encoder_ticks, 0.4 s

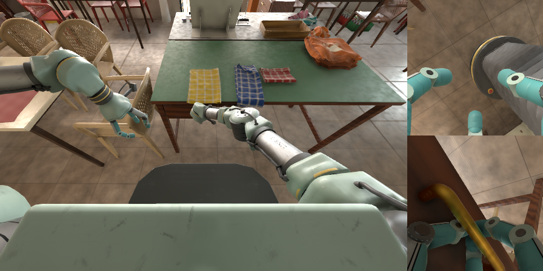R joints 64 -8 -110 35 -143 50 119, 675 19 686, 55 -1 -84, -41 87 -28, 0, tips 0 -9 143, 3 2 141, -4 0 140. L joints 109 63 -115 123 -100 78 -57, 403 254 960, 0 -26 -96, -1 -96 26, 60, tips 0 38 147, 33 -19 147, -33 -19 147. Torso joints 369. Base. Head 0 58. Camera 98 2 1389, 52 0 -85, 0 -100 0
2778,1960,796,2447,416,2618,3406,0,0,-9,143,3,2,141,-4,0,140,3292,2762,735,3446,906,2930,1399,60,0,38,147,33,-19,147,-33,-19,147,369,0,0,2048,2048,2708

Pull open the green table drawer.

2794,1995,778,2559,372,2663,3472,25,0,14,128,-21,-12,118,21,-12,118,3293,2763,735,3448,904,2931,1400,60,0,38,147,33,-19,147,-33,-19,147,369,0,0,2048,2046,2706
